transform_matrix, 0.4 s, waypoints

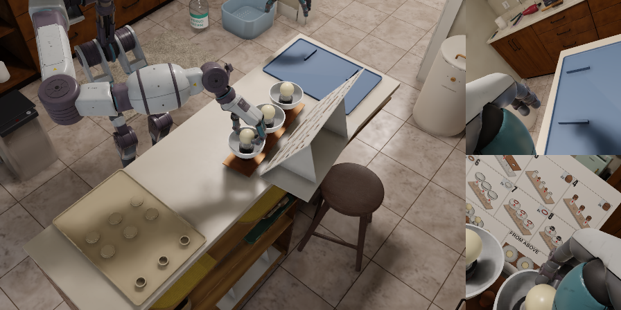R 782 92 138, -3 0 -100, 91 42 -3, 42, tips 20 26 153, 33 87 154, 8 89 154. L 381 612 195, 0 0 -100, -71 -71 0, 119, tips 22 22 148, 30 -138 149, 6 -138 150. Camera 1558 -551 1267, -50 38 -78, 60 80 0
right matrix: -0.418 0.908 -0.029 0.782 0.908 0.418 -0.001 0.092 0.011 -0.027 -1.000 0.138; gripper: 0.042; thumb: 0.020 0.026 0.153; index: 0.033 0.087 0.154; middle: 0.008 0.089 0.154
left matrix: 0.709 -0.705 0.003 0.381 -0.705 -0.709 0.000 0.612 0.002 -0.002 -1.000 0.195; gripper: 0.119; thumb: 0.022 0.022 0.148; index: 0.030 -0.138 0.149; middle: 0.006 -0.138 0.150

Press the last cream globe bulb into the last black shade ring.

right matrix: -0.418 0.908 -0.034 0.782 0.908 0.418 -0.003 0.092 0.012 -0.032 -0.999 0.126; gripper: 0.027; thumb: 0.024 0.056 0.145; index: 0.032 0.074 0.151; middle: 0.008 0.074 0.149
left matrix: 0.709 -0.705 0.002 0.382 -0.705 -0.709 0.000 0.613 0.002 -0.001 -1.000 0.195; thumb: 0.021 0.022 0.147
